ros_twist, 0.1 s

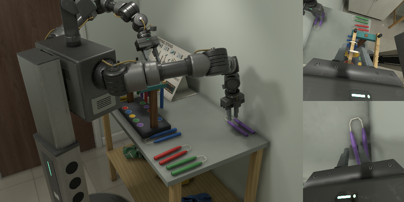R 618 -436 63, 12 -4 -99, 95 -30 12, 29. L 406 -101 337, -19 -63 -76, -96 29 0, 42. Base. Camera -570 -1146 904, 59 65 -48, 72 -69 -4

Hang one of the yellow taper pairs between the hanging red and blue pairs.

right_twist: {linear: {x: 0.000, y: 0.000, z: 0.000}, angular: {x: 0.00, y: 0.00, z: 0.00}}
right_gripper: {position: 0.029}
left_twist: {linear: {x: 0.000, y: 0.003, z: -0.192}, angular: {x: 0.00, y: 0.00, z: 0.00}}
left_gripper: {position: 0.033}
cmd_vel: {linear: {x: 0.000, y: 0.000}, angular: {z: 0.00}}
